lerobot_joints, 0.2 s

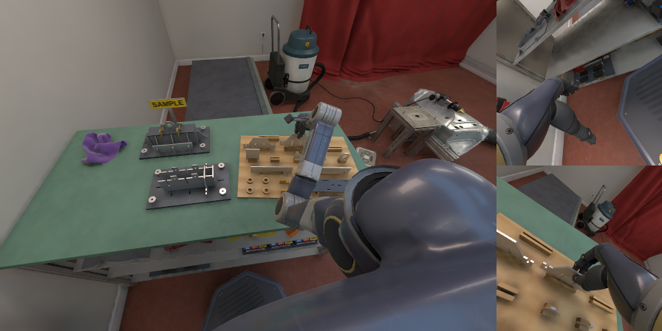R joints 19 33 27 88 -2 -78 -20, 508 -503 967, 8 -4 -100, 87 -48 8, 0, tips 15 40 124, 24 53 125, 5 53 125, -9 41 58, -21 40 52. L joints -26 -31 8 37 17 30 4, 92 271 523, 0 0 -100, -100 0 0, 96, tips 15 12 123, 21 -106 124, 4 -106 125, -13 -107 122, -28 -104 102. Torso joints 651. Base. Head -28 52. Camera 98 -36 1504, 54 -29 -79, -47 -88 0
{"right_j1.pos": 19.3, "right_j2.pos": 33.3, "right_j3.pos": 27.5, "right_j4.pos": 87.9, "right_j5.pos": -1.7, "right_j6.pos": -77.8, "right_j7.pos": -19.5, "right_grip.pos": 0, "right_thumb_x.pos": 15.0, "right_thumb_y.pos": 39.5, "right_thumb_z.pos": 124.4, "right_index_x.pos": 24.3, "right_index_y.pos": 52.9, "right_index_z.pos": 125.4, "right_middle_x.pos": 5.3, "right_middle_y.pos": 53.0, "right_middle_z.pos": 125.3, "right_ring_x.pos": -9.4, "right_ring_y.pos": 40.7, "right_ring_z.pos": 57.7, "right_little_x.pos": -20.9, "right_little_y.pos": 40.1, "right_little_z.pos": 52.3, "left_j1.pos": -26.1, "left_j2.pos": -31.5, "left_j3.pos": 7.7, "left_j4.pos": 37.0, "left_j5.pos": 16.7, "left_j6.pos": 30.2, "left_j7.pos": 3.7, "left_grip.pos": 100, "left_thumb_x.pos": 15.0, "left_thumb_y.pos": 12.0, "left_thumb_z.pos": 123.1, "left_index_x.pos": 21.1, "left_index_y.pos": -105.7, "left_index_z.pos": 124.2, "left_middle_x.pos": 4.0, "left_middle_y.pos": -106.2, "left_middle_z.pos": 125.3, "left_ring_x.pos": -12.5, "left_ring_y.pos": -106.9, "left_ring_z.pos": 121.6, "left_little_x.pos": -28.2, "left_little_y.pos": -104.4, "left_little_z.pos": 102.2, "t1.pos": 650.7, "forward.pos": 0.0, "left.pos": 0.0, "turn_left.pos": 0.0, "pan.pos": -28.0, "tilt.pos": 52.4}

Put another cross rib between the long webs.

{"right_j1.pos": 19.5, "right_j2.pos": 37.8, "right_j3.pos": 26.2, "right_j4.pos": 91.0, "right_j5.pos": -3.1, "right_j6.pos": -85.3, "right_j7.pos": -19.5, "right_grip.pos": 0, "right_thumb_x.pos": 18.1, "right_thumb_y.pos": 63.6, "right_thumb_z.pos": 114.3, "right_index_x.pos": 21.0, "right_index_y.pos": 41.2, "right_index_z.pos": 120.4, "right_middle_x.pos": 5.0, "right_middle_y.pos": 41.3, "right_middle_z.pos": 119.2, "right_ring_x.pos": -10.4, "right_ring_y.pos": 41.5, "right_ring_z.pos": 56.1, "right_little_x.pos": -20.8, "right_little_y.pos": 40.5, "right_little_z.pos": 52.0, "left_j1.pos": -26.1, "left_j2.pos": -31.4, "left_j3.pos": 7.6, "left_j4.pos": 36.9, "left_j5.pos": 16.6, "left_j6.pos": 30.4, "left_j7.pos": 3.8, "left_grip.pos": 100, "left_thumb_x.pos": 15.0, "left_thumb_y.pos": 12.0, "left_thumb_z.pos": 123.1, "left_index_x.pos": 21.1, "left_index_y.pos": -105.7, "left_index_z.pos": 124.2, "left_middle_x.pos": 4.0, "left_middle_y.pos": -106.2, "left_middle_z.pos": 125.3, "left_ring_x.pos": -12.5, "left_ring_y.pos": -106.9, "left_ring_z.pos": 121.5, "left_little_x.pos": -28.2, "left_little_y.pos": -104.4, "left_little_z.pos": 102.2, "t1.pos": 650.7, "forward.pos": -0.1, "left.pos": -0.2, "turn_left.pos": 0.0, "pan.pos": -27.9, "tilt.pos": 52.4}
